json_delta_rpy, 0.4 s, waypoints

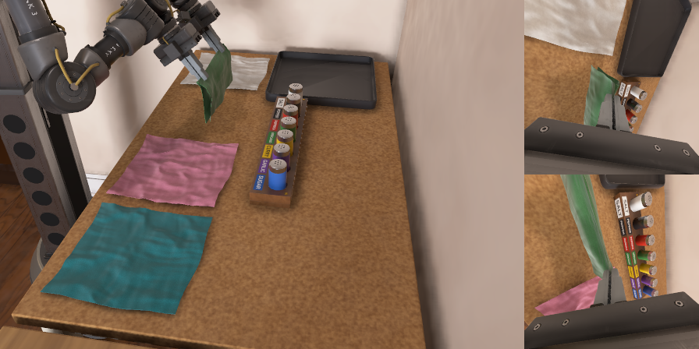R 424 -124 160, 58 -9 -81, 80 -13 58, 2. L 451 54 160, 57 -9 -82, 80 -13 58, 2. Base. Camera 602 -1211 677, -2 80 -61, 100 2 0

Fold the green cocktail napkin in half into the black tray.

{"right": {"position": {"x": -0.6, "y": 0.2, "z": 1.4}, "rotation": {"roll": 0.0, "pitch": -0.1, "yaw": 0.0}, "grip": 0.00}, "left": {"position": {"x": -0.3, "y": 0.1, "z": 1.2}, "grip": 0.00}, "base": {"forward": -0.1, "left": 0.0, "turn_left": 0.0}}
